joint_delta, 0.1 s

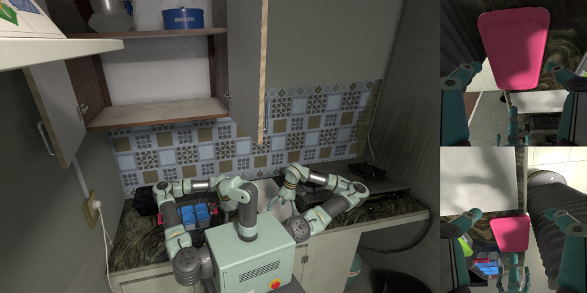R joints 125 85 -105 137 -104 110 61, 298 -329 1024, 4 20 -98, -74 67 11, 118, tips 0 -67 147, 58 34 146, -58 34 146. L joints 101 9 -89 113 -106 91 95, 355 -77 997, -5 -20 -98, 95 29 -11, 118, tips 0 67 147, 58 -34 147, -58 -34 147. Torso joints 339. Base. Camera -498 261 1864, 86 -28 -43, -33 -94 -4

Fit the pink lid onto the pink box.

R501506499499498503493499t500500500i500500500m500500500 L501494500497500501502501t500500500i500500500m500500500 B510543528
